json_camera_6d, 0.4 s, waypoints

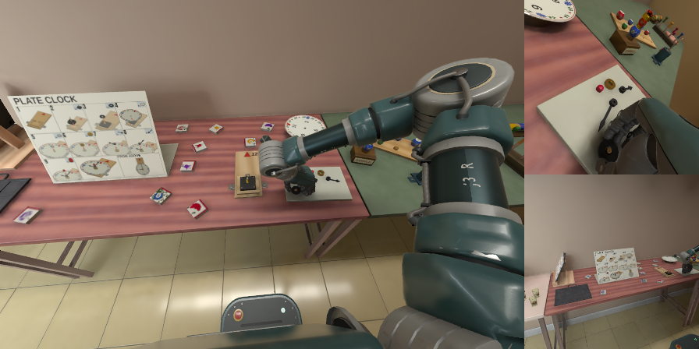R 119 45 613, 0 62 79, 94 -26 21, 27, tips 15 24 124, 21 65 126, 4 67 125, -13 63 121, -28 63 109. Base. Head -5 52. Camera 541, 0 -62 -79
{"arm": {"position": [0.119, 0.045, 0.613], "rotation": [-0.330, -0.743, 0.582, 0.944, -0.256, 0.207], "gripper": 0.027, "thumb": [0.015, 0.024, 0.124], "index": [0.021, 0.065, 0.126], "middle": [0.004, 0.067, 0.125], "ring": [-0.013, 0.063, 0.121], "little": [-0.028, 0.063, 0.109]}, "base": [0.000, 0.000, 0.000], "head": [-0.082, 0.902]}

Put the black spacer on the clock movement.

{"arm": {"position": [0.118, 0.041, 0.607], "rotation": [-0.330, -0.743, 0.583, 0.944, -0.256, 0.207], "gripper": 0.009, "thumb": [0.015, 0.034, 0.122], "index": [0.021, 0.061, 0.124], "middle": [0.004, 0.062, 0.124], "ring": [-0.013, 0.060, 0.121], "little": [-0.028, 0.063, 0.109]}, "base": [0.000, 0.000, 0.000], "head": [-0.082, 0.902]}
